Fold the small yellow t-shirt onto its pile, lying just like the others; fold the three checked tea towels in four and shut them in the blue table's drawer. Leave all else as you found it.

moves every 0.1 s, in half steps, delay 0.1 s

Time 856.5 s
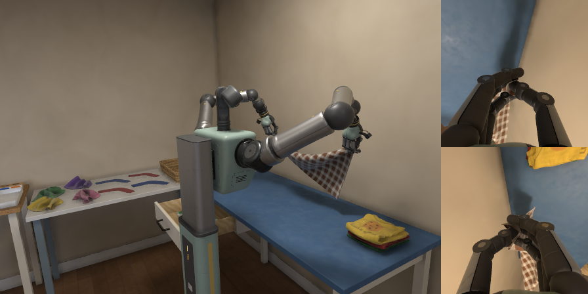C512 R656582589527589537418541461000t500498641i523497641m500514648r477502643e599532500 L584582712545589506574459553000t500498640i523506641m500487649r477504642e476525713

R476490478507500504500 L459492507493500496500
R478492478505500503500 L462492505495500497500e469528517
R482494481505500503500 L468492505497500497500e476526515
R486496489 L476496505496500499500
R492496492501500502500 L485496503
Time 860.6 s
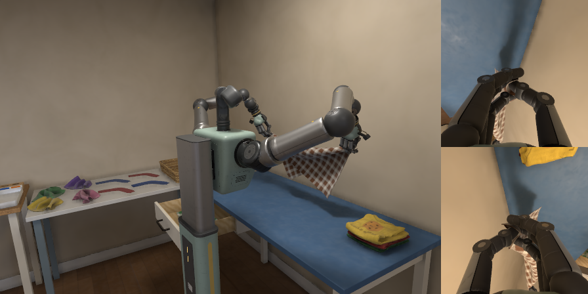C512 R652581585525587542416541463000t500498641i523497641m500514648r477502643e597536493 L575581714548588501573459555000t500498640i523506641m500487649r477504642e467531717

R526524504 L528524504
R532532505500500498500 L532534503502498500500
R532538505 L531538501
R524540504500500498500 L525540500502500499500
R515540499e507508504 L517540498
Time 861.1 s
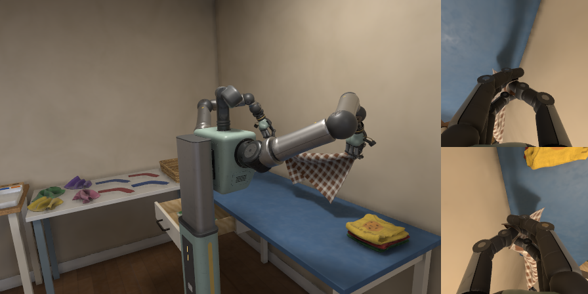C512 R660591586525587542417542463000t500498641i523497641m500514648r477502643e600539495 L584591715548588503573459555000t500498640i523506641m500487649r477504642e474533718

R507542496499502498500 L509542496502500499500
R501544496 L502544492
R497550495498500500500 L498548491500500500500
R496550491e512534494 L496552491500500502500e511510505
R494550492498498500500e512534494 L496550491501500502500
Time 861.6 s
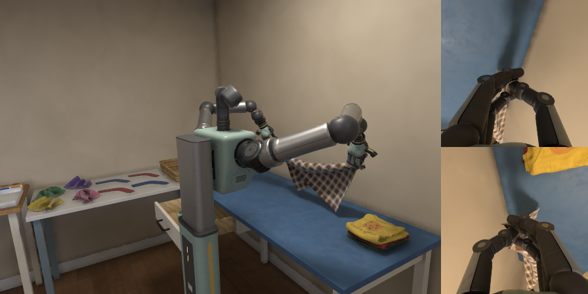C512 R661604585526588540417542463000t500498641i523497641m500514648r477502643e602544493 L585604713548588503573458554000t500498640i523506641m500487649r477504642e476537720

R492548492 L492548490501500502500
R486540491498500501500 L486542489499502504500
R480536489495500505500 L480536489499502506500
R473532485494498507500 L473534483496502507500
R465532482494498507500 L468532480496502507500
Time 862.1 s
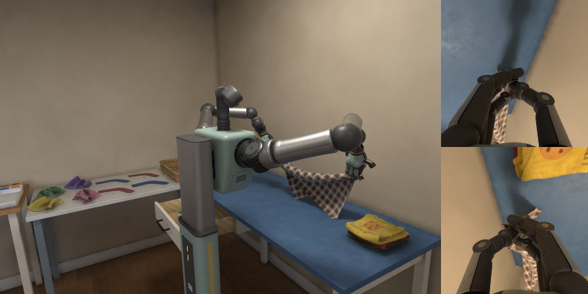C512 R658615583523590537416538461000t500498641i523497641m500514648r477502643e603549491 L582615710544590502575462554000t500498640i523506641m500487649r477504642e477540721

R460530478496498507500 L461530474496502507500
R456528475496498507500 L457528473498502508500
R457528473494498507500 L457528473498502508500e492526508
R458528476495498505500 L458530476496502507500
R462530479494498507500e494506490 L462532479496500509500
